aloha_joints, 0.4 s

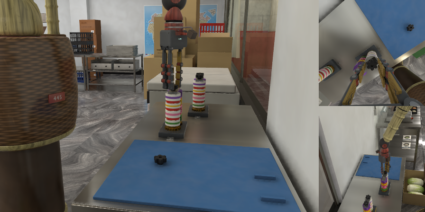R joints -36 19 42 92 0 26 -133, 450 304 192, 0 0 -100, -20 -98 0, 40. Torso joints 490. Base. Camera 935 -570 361, -51 82 -25, 85 53 0
[-0.626, 0.334, 0.739, 1.606, 0.001, 0.455, -2.318, 0.31, 0.490, 0.000, 0.000, 0.000]

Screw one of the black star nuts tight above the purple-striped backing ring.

[-0.625, 0.333, 0.739, 1.607, 0.002, 0.455, -2.339, 0.00, 0.490, 0.000, 0.000, 0.000]
